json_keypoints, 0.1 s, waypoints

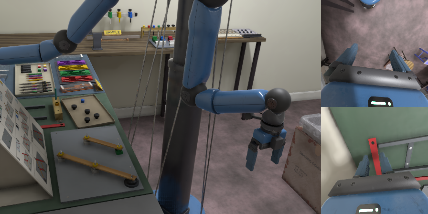R 483 -560 840, 0 0 -100, -90 44 0, 33. L 80 498 938, 0 0 -100, -94 34 0, 94. Base. Camera 1044 894 1604, -67 -59 -45, -69 72 7
{"right": {"points": [482.9, -559.4, 959.7, 506.8, -571.7, 839.8, 459.0, -548.1, 839.7]}, "left": {"points": [80.3, 498.2, 1058.1, 26.7, 517.9, 938.2, 133.8, 478.6, 938.1]}, "base": [0.0, 0.0, 0.000]}

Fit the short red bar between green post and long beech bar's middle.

{"right": {"points": [482.8, -559.4, 948.2, 506.7, -571.7, 828.2, 459.0, -548.0, 828.1]}, "left": {"points": [80.5, 498.4, 1058.0, 26.9, 518.0, 938.1, 133.9, 478.8, 938.0]}, "base": [-0.2, -0.2, 0.000]}
